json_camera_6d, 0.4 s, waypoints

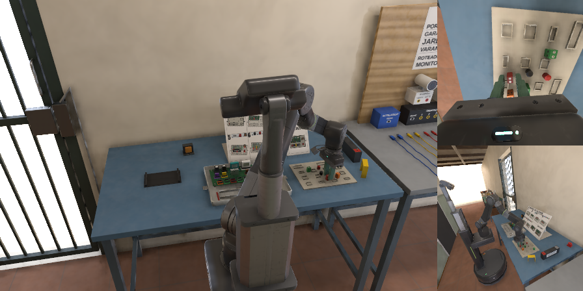R 489 131 1497, 3 85 53, -32 -49 81, 24. Base. Camera 1771, -3 -85 -53
{"arm": {"position": [0.489, 0.131, 1.497], "rotation": [-0.947, 0.194, -0.257, -0.321, -0.492, 0.809], "gripper": 0.024}, "base": [0.000, 0.000, 0.000]}

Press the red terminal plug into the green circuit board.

{"arm": {"position": [0.489, 0.134, 1.499], "rotation": [-0.947, 0.194, -0.257, -0.321, -0.492, 0.809], "gripper": 0.000}, "base": [0.000, 0.000, 0.000]}
